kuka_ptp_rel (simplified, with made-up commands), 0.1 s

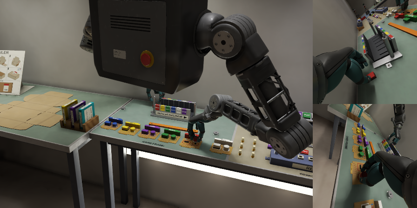R joints 9 37 -56 117 40 -54 -22, 297 -24 37, 0 0 -100, 22 98 0, 16, tips 15 31 124, 24 62 125, 6 62 125, -10 43 56. L joints 55 57 -87 63 138 -47 -93, 539 382 48, 4 -9 -100, -40 91 -10, 33, tips 15 -23 124, 24 -71 126, 6 -70 125, -10 -40 66. Torso joints 441. Base. Camera -686 -541 650, 74 55 -38, 60 -80 0

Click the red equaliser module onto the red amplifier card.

R: PTP_REL {A1 0.04, A2 -0.07, A3 -0.03, A4 -0.21, A5 0.05, A6 0.10, A7 -0.11}
R: GRIP(1.2)
L: PTP_REL {A1 -0.55, A2 -0.59, A3 0.25, A4 -1.00, A5 0.30, A6 -0.09, A7 -0.73}
L: GRIP(30.5)
L: SET_thumb({thumb_x -0.1, thumb_y -1.6, thumb_z 0.6})
L: SET_index({index_x 0.0, index_y 3.0, index_z 0.0})
L: SET_middle({middle_x 0.0, middle_y 2.5, middle_z 0.0})
